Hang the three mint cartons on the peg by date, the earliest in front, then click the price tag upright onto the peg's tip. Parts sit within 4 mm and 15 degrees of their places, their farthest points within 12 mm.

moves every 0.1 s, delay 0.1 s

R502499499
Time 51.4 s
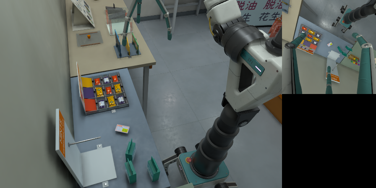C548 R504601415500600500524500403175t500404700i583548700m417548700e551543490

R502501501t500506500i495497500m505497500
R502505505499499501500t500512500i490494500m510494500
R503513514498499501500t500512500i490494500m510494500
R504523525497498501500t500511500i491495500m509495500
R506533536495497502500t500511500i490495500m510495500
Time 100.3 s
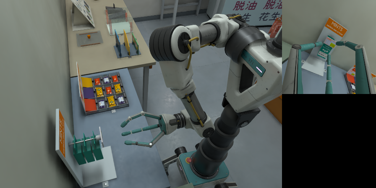C548 R488667347404500472472498596057t500465699i530518699m469517700e523584371

hold
hold
hold
hold
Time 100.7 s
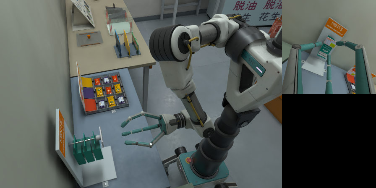C548 R488667347404500472472498596057t500465699i530518699m469517700e523584371

R502499500
hold
hold
hold
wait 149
done
